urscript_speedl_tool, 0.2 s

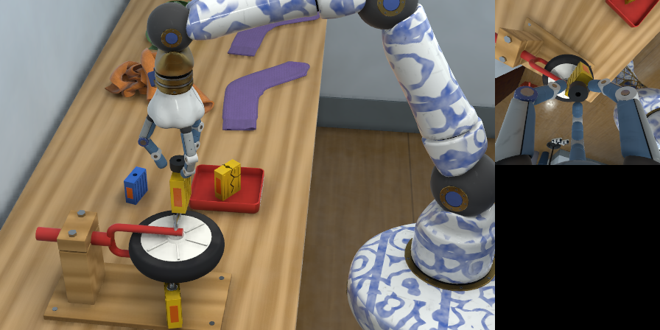R -116 811 1138, 0 100 1, 100 1 -5, 39, tips 0 -28 147, 24 14 146, -24 14 146. Base. Camera 1091, 0 58 81, 100 0 0

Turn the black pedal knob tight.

speedl(in_tool([-0.005, -0.003, -0.004, -0.02, -0.03, 0.04]), a=5)
rq_move(199)
set_thumb([0.000, 0.025, 0.000])
set_index([-0.021, -0.010, 0.000])
set_middle([0.016, -0.010, 0.000])
set_base([0.000, 0.000, 0.00])
